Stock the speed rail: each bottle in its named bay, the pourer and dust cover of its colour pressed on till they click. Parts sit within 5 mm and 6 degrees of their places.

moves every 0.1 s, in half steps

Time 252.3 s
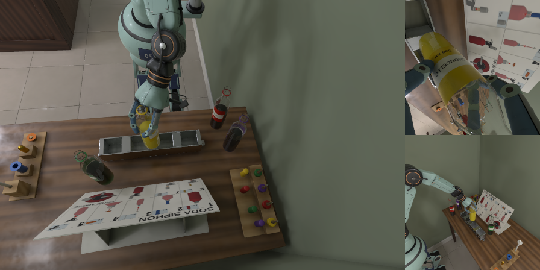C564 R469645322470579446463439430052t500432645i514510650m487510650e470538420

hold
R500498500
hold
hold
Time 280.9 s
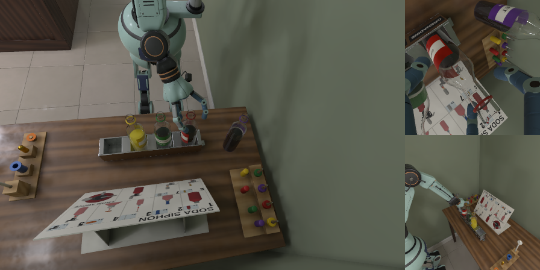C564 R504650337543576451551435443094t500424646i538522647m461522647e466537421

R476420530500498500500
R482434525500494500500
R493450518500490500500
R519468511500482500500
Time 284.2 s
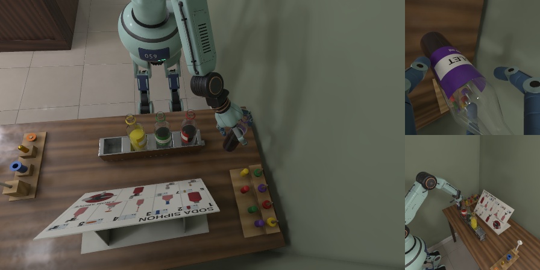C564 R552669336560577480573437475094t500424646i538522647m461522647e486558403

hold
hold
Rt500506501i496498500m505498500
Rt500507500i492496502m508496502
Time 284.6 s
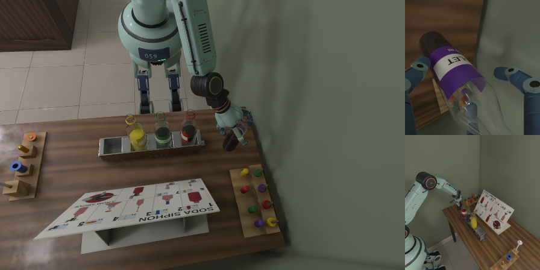C564 R552669336560577480573437475092t500426647i538522647m462522647e486558403

Rt500506500i494496503m506497503
Ri494496502m506496502
Rt500502500i494496502m507496502
Rt500499500i493496501m508495501
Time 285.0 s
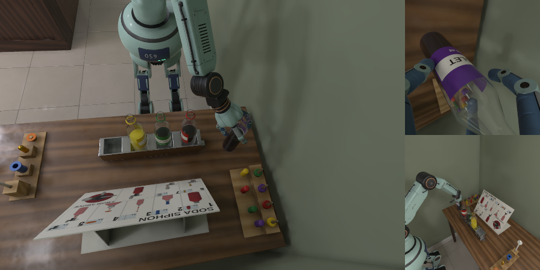C564 R552669336560577480573437475077t500430646i530517650m470517650e486558403

Rt500497500i492495500m509495500
Rt500496500i490495499m510494499
Rt500497501i490494499m511494499
Rt500503501i490494499m511494498
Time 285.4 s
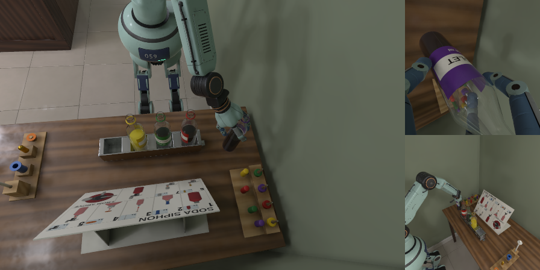C564 R552668336560577480573437475064t500426647i520512650m481511650e486558403

Rt500505500i490494498m511494497
Rt500506500i488494497m512493496
R500500500t500515500i486492493m513492493
R500490500t500527501i475485485m524486485
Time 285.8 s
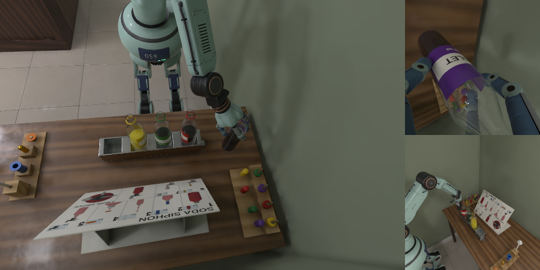C564 R552668336560577480573437475058t500428646i517510651m484509650e486558403

R500478500t500537499i465479473m534480474
R496456496500502500500t500540498i462477469m537478469
R487442489500506500500m536476469
R470432470500510500500
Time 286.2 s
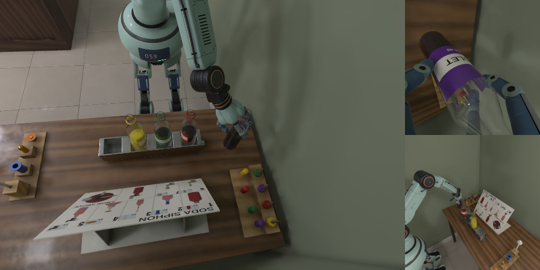C564 R552662335560577479573437474054t500431645i515511649m486511649e484554406

R453434451500512500500t500537498m535475470
R440444438500514502500
R432454436500514502500
R424460439500514500500
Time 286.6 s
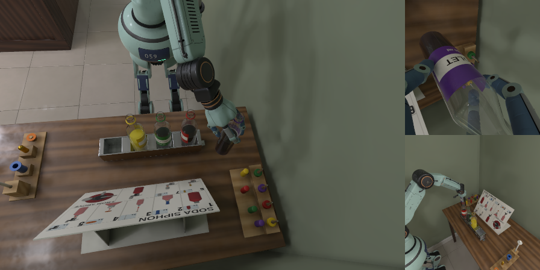C564 R541650324557578474570437467054t500432645i515511649m486511649e478551407

R416466445500514500500
R413472451500514502500
R407476458500514502500
R404482464500514502500
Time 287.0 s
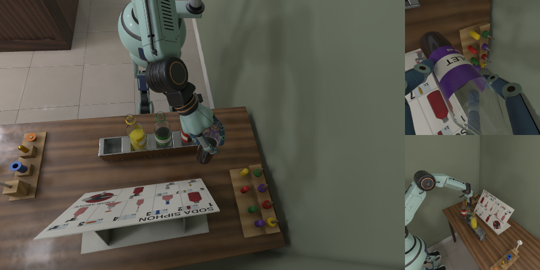C564 R519643311554578467566437459054t500432645i515511649m486511649e470550405

R402488470500514502500
R400492474500514500500
R400496478500514500500
R397498483500514502500
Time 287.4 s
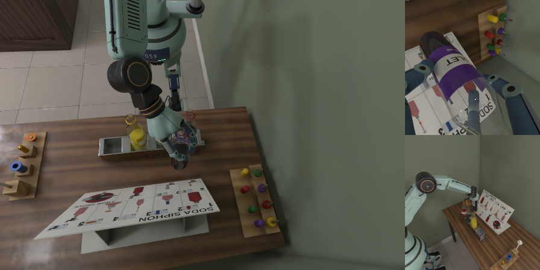C564 R500641305551578463562437453054t500432645i515511649m486511649e462550404

R395500489500514502500i464476470m534474470
R395502495500514502500
R396502501500516502500
R396502509500516502500
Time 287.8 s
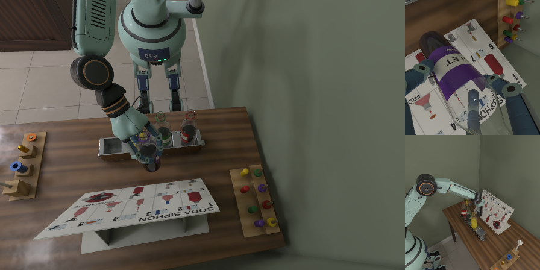C564 R474642302545578457556437446054t500431645i515510649m486510649e454549405

R397502517500518502500
R399502526500518502500
R406504538502518502500
R415508553502520502500
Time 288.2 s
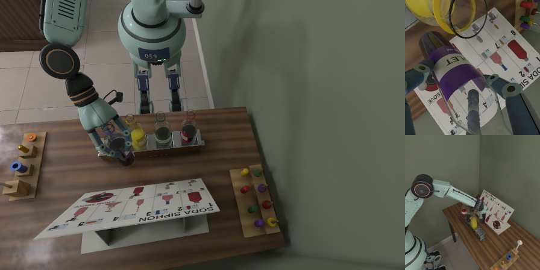C564 R452644308539578451549438439054t500431645i515510649m486510649e447546409

R424510563500522502500
R440510564500522502500
R458510557502518500500
R475510542502514500500
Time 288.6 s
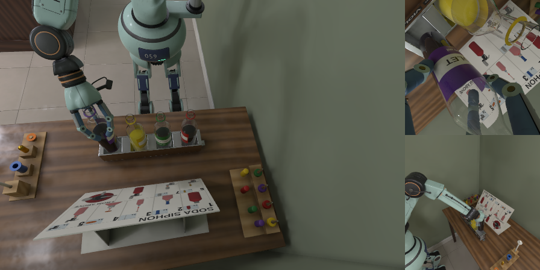C564 R438646321530578445538437432054t500431645i515510649m486510649e444541416

R486506525502510502500
Rm534474469
R498498504
hold
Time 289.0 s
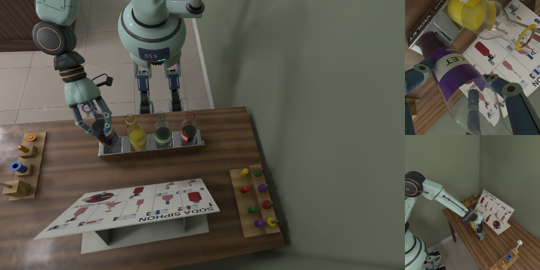C564 R436648324527578444536438430054t500431645i515510649m486510649e444539418

hold
R502498500498500500500
R502502498496500498500
R502508496496500498500
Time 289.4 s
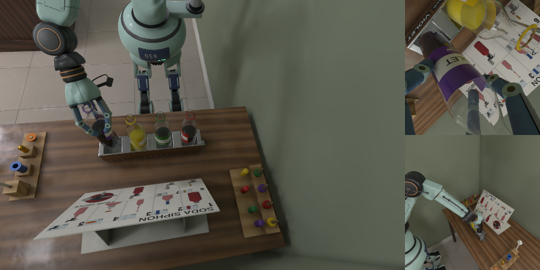C564 R436648324527578443536437431054t500431645i515510649m486510649e444540418

R500516496496500498500
R500520498
R500522502
R502520502
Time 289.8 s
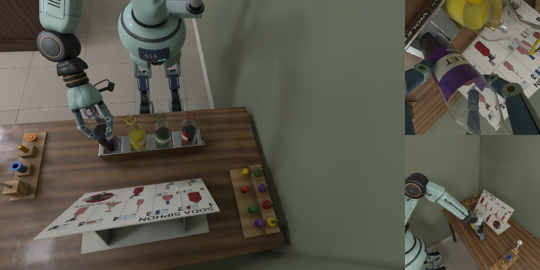C564 R436653323528576441535435433054t500431645i515510649m486510649e443542415

R500516502
R500506502
hold
hold
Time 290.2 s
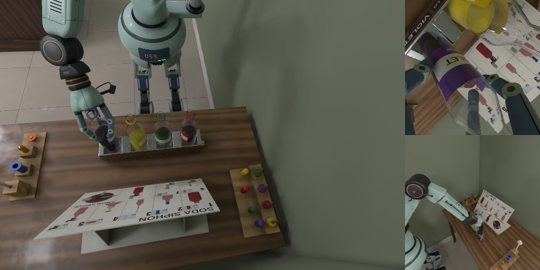C564 R436655323528576441535435433054t500431645i515510649m486510649e442543413

Rt500538498m534473468
R500498502
R500506502
R500516502
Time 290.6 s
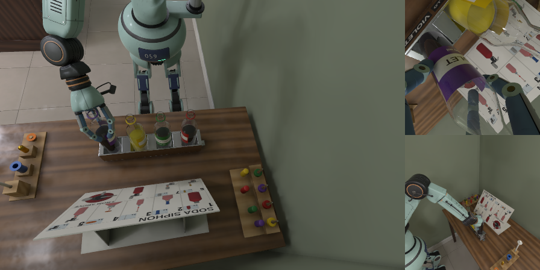C564 R436655323528576441535435433054t500431645i515510649m486510649e442543413

R500530500
R498540500
R498538502
R500530502
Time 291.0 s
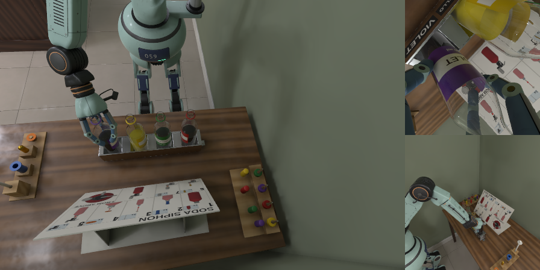C564 R436664323528576441535435433054t500431645i515510649m486510649e440548409

R502522502
R500514502
R500508502
hold
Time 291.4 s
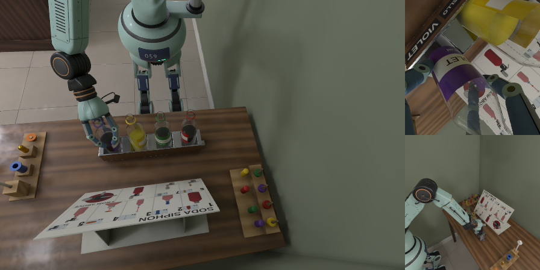C564 R436668323528576441535435433053t500431645i515511649m486510649e440550406

hold
Rt500511502i481486488m519483486
Rt500491499i508505500m493504500
Rt500490499i506504499m493504499
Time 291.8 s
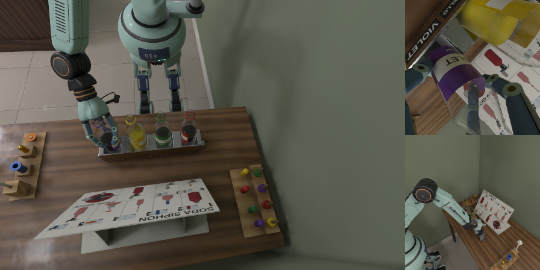C564 R436668323528576441535435433055t500430645i516511649m486510649e440550407

Rt500489498i506505499m494504499
Rt500491498i509505499m492505499
R500502500t500494499i512506501m489507501
Rt500502502i511505500m489505500
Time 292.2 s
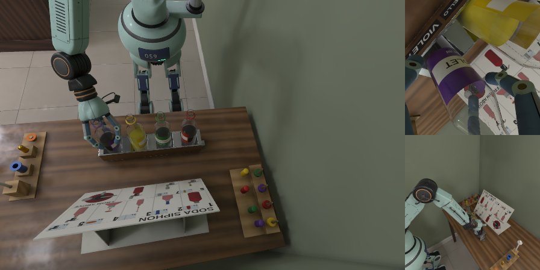C564 R436668323528576442535435432081t500416643i527518648m475517648e440550406

Rt500506503i510504499m490504499
Rt500507503i508503499m491503499
Ri506502499m492503499
hold
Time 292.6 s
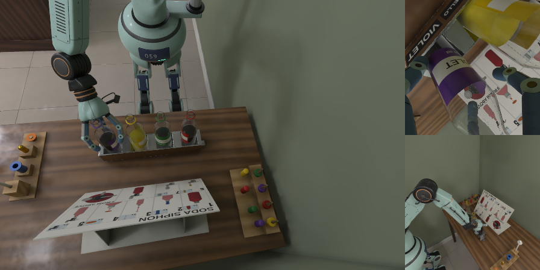C564 R436668323528576442535435432092t500423646i537522648m464521648e440550406

Ri502501499
R500498500t500512501i495497499m505497499
R500490500t500524500m505497499
R498478502t500513500m505497499
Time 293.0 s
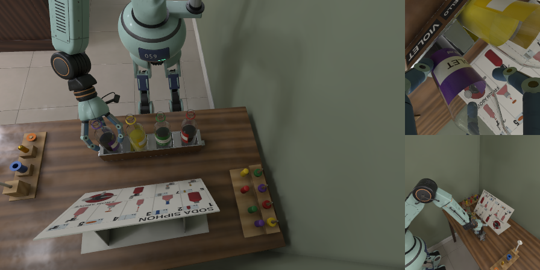C564 R436667323528576442535435432082t500434647i535520647m465520647e440549407

R498456504t500508500i497498499m504498499
R496434506t500507501i494497499m506497499
R491422519t500510500i492495498m508495498
R486416529t500509500i493496499m507496499
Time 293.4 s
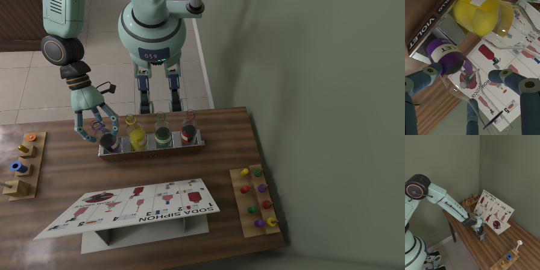C564 R435654325528576442535435432066t500444647i529517645m471517645e442542415

R482414533t500507499i494497499m506497499
R484420535t500506500i498499500m502499500
R496438534500492506500t500507500i498499500m502499500
R516454531503484512500t500510500i508505502m492505502
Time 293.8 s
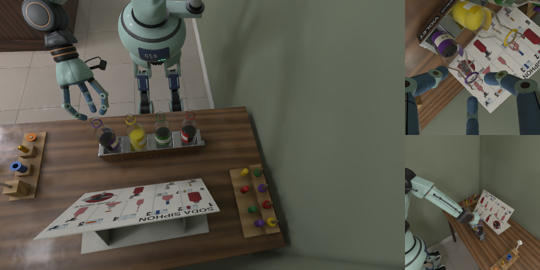C564 R432637333528576442538436433053t500453647i524514645m476514645e446533428

R548474533505476516500t500507499i499499500m501500500
R577488537505472518500t500506500i507504501m493504501
R593498538505472518500
R599504538505474518500
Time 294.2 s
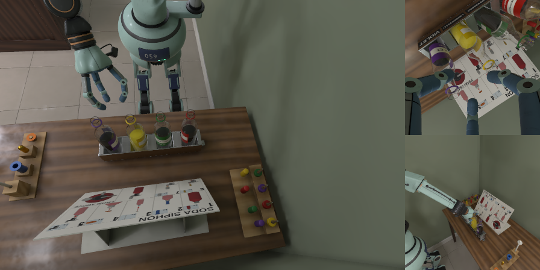C564 R447634341528582450558444441056t500462647i530517646m470517646e453528437

R601506540503474516500
R599506540503472514500
R599508540503472514500
R601510540503472514500
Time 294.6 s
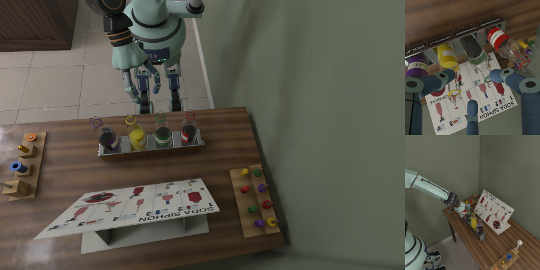C564 R467635349527586457573452451059t500462647i532519646m468519646e458526444

R599512540503474514500
R598514536501474512500
R598520534501474512500
R600526530501472512500
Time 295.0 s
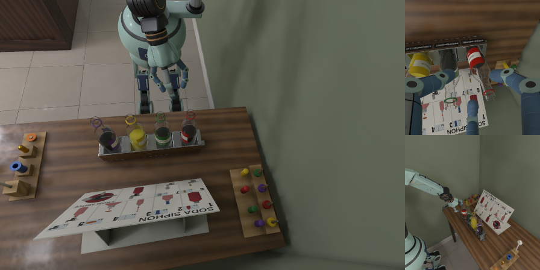C564 R491639358525590464588463469059t500462647i532519646m468519646e462526445

R600530524501472510500
R600534522501474510500
R599536518501474510500
R601540516501472510500
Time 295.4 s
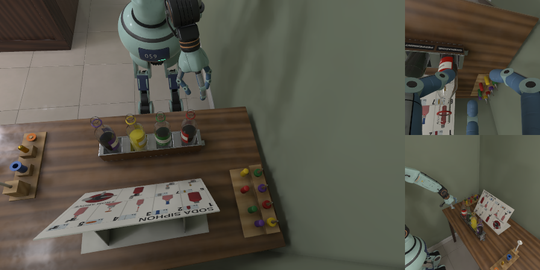C564 R514647363524592469595471488059t500462647i532519646m468519646e469529438

R599542514499474510500
R595542514499476510500
R583538513499478508500
R569532510498482506500
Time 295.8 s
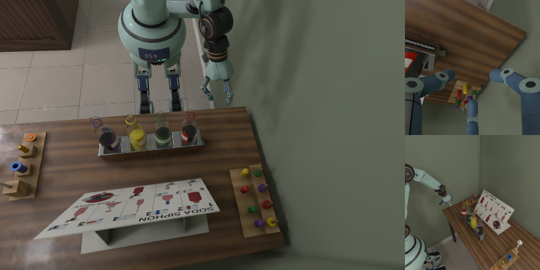C564 R534656366522594473598479506059t500462647i532519646m468519646e481535430

R549522507498488504500
R528512504498492502500
R512506501
hold
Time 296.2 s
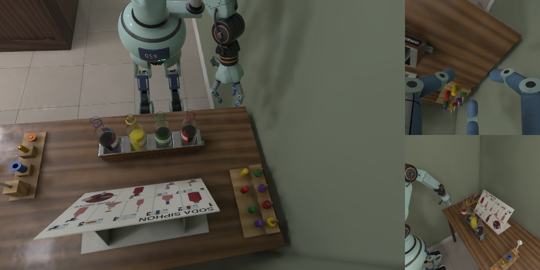C564 R541659367521594473597482513059t500462647i532519646m468519646e486538428

hold
B501500500
B507502500
R500500500 B517504499
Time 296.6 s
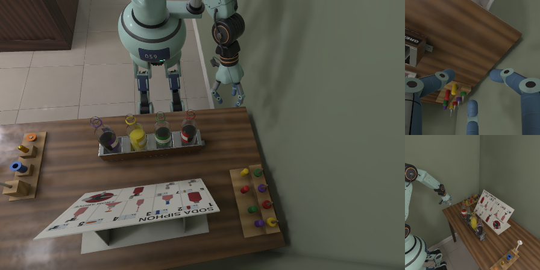C564 R542659367522594473597481513059t500462647i532519646m468519646e486538426

B529507499
B540509499
B550511498
B556513498
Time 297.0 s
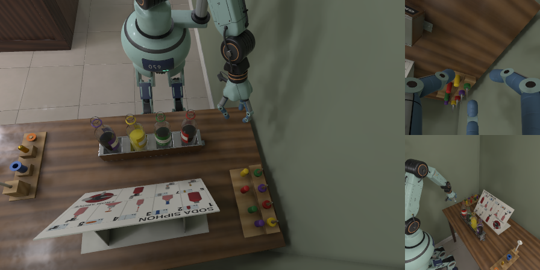C564 R547659350522594473597481513059t500462647i532519646m468519646e492537411

B560514498
B561514498
B560514498
B557513498
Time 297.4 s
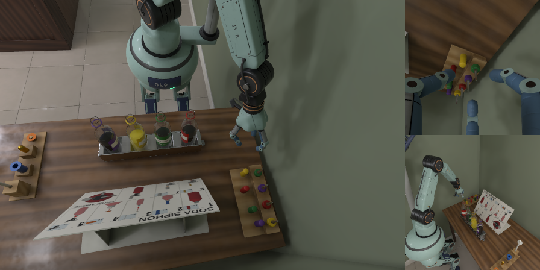C564 R558659321521594473598481512059t500462647i532519646m468519646e501537385

B550512498
B542510499
R498498504500500500500 B531507499
B520504499
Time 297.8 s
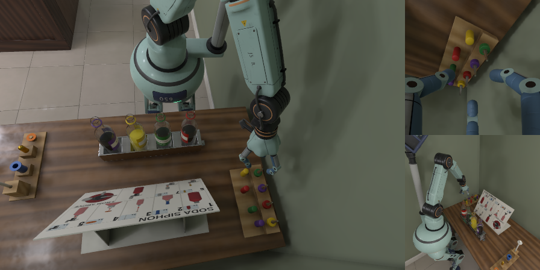C564 R563660303521594473598481511059t500462647i532519646m468519646e508538366

B508502500
hold
hold
hold
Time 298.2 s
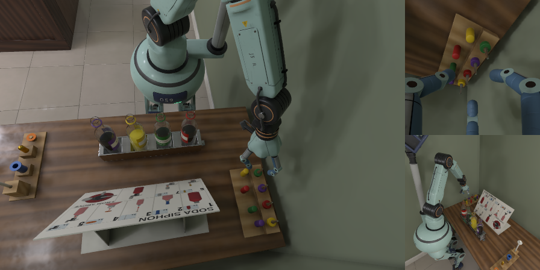C564 R564659303521594473598481512059t500462647i532519646m468519646e509538364

hold
hold
hold
hold
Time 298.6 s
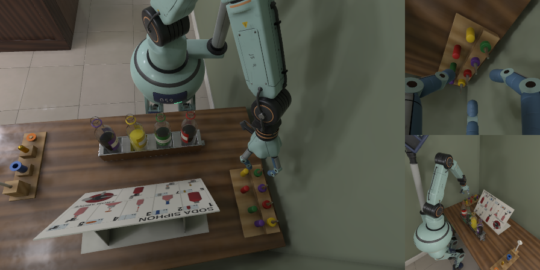C564 R564659303521594473598481512059t500462647i532519646m468519646e509537364

R506506494502498502500
R515514485502496504500
R528528474507494508500
R537538465511492511500
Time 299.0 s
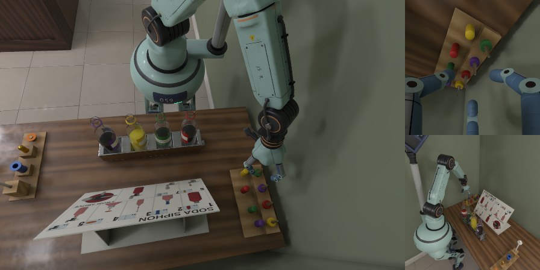C564 R568664299518596478598485514059t500462647i532519646m468519646e512541360

R539544461517492517500
R535542463524492520500
R528534472524492520500
R519526480519494517500
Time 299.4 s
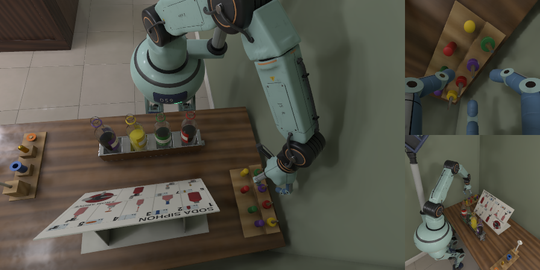C564 R574671293506600493598496518059t500462647i532519646m468519646e523556349

R511518489513496511500
R506510496506498506500
R502504498502498502500
hold
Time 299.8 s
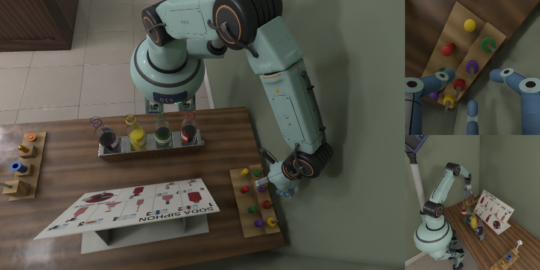C564 R575674291500600500598500521059t500462647i532519646m468519646e527563345

R500500500500500500500
R500500500
R500502500t500505500i496498500m503498500
R500512500
R500524500t500505500i496498500m503498500
R500542498t500505500i496498500m503498500
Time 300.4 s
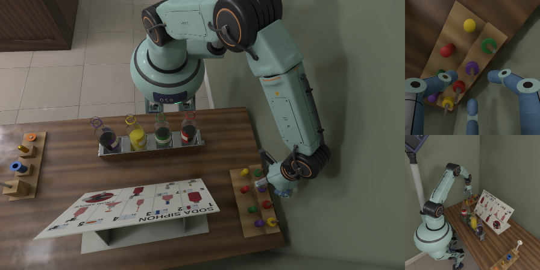C564 R575676292500600500598500521052t500467647i529517646m470517646e527564345

R500556498t500505500i496498500m503498500
R500558500t500505500i496498500m503498500
R500548500t500505500i497498500m503498500
R500536500t500505500i497498500m503498500
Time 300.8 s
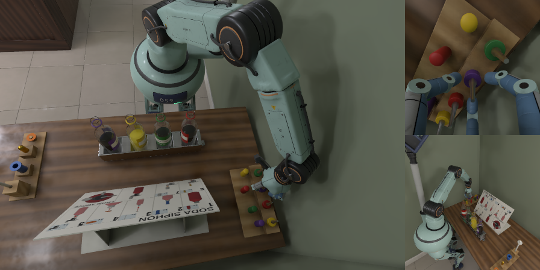C564 R575689291500600500598500521040t500474647i524515646m474515646e530571341

R500526500t500505500i497498500m503498500
R500514500t500505500i497498500m503498500
Rt500505500i497498500m503498500
Rt500505500i497498500m503498500
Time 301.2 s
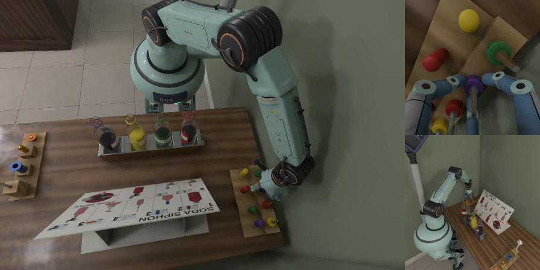C564 R575692291500600500598500521032t500479647i521513646m477513646e531573341

Rt500501500i496498501m499501501
Rt500501499i500499500m500501500
Rt500507497i493496496m507496497
R502500500t500513494i487492492m515492493
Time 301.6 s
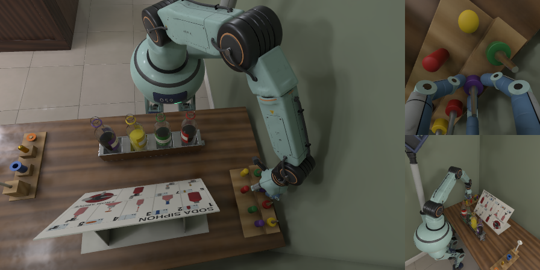C564 R575692291500600500598500521029t500480647i520511647m478513646e531573341

R502490500t500512495i488493494m512493495
R502480500t500512494i487492494m511494495
R500470500500502500500t500514494i486491493m512493494
R500464500498504498500t500515493i484489491m514492493
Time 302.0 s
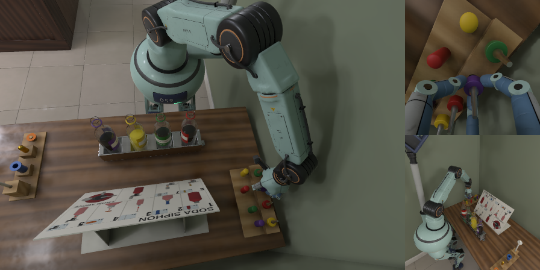C564 R575688291500600500598500520024t500482646i518511646m482510645e530570341

R498466500495510492500
R496472500493518489500m514491493
R492470501491524487500
R488464501491528483500
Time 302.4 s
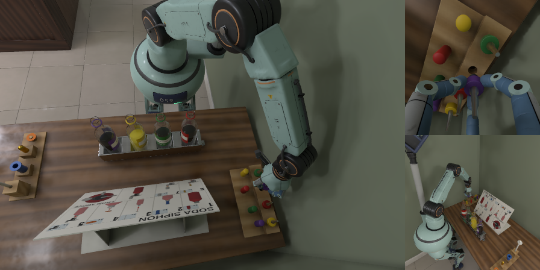C564 R575681291507600494599493508023t500483646i518511645m483511645e526562345

R484458501491530483500
R480454500491530483500
R476452500491530483500
R474450500491530485500
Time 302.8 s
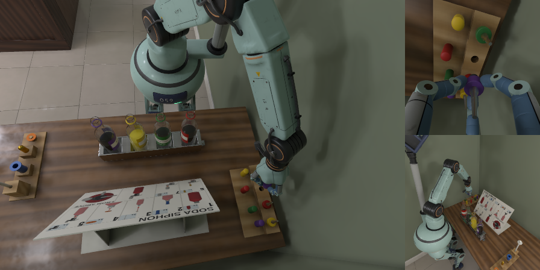C564 R572673291517597485598481489023t500483646i518511645m483510645e518551350

R470446498491532485500
R468446499493532485500
R466444501495532486500
R464444501495532486500i485488491
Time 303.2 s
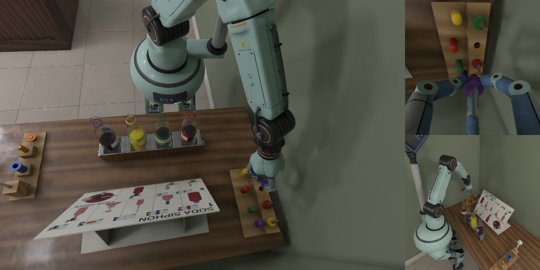C564 R564659290524593472587467464023t500483646i518511645m483510645e509541358

R462444499495532486500
R460444499495532484500
R458446501497532484500
R458446503499532486500
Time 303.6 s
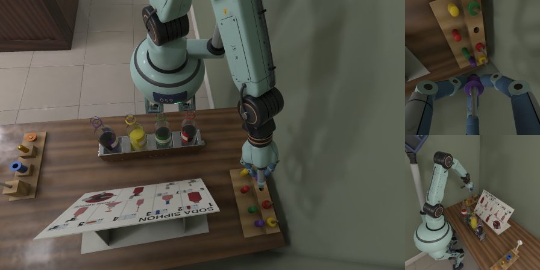C564 R555646290527589463572456446023t500482646i518511645m483510645e500533367

R460448501499532486500
R460452503499532484500
R458454503499532484500
R456456503501532486500
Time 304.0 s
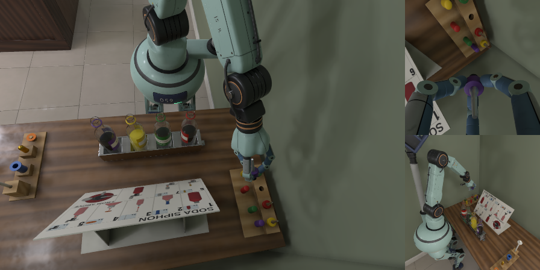C564 R546635291527585455550448431023t500482646i518511645m483510645e493528377

R458460505501532486500
R458462507501532484500
R458464507503532484500
R456466507503532484500i485487491m513490493
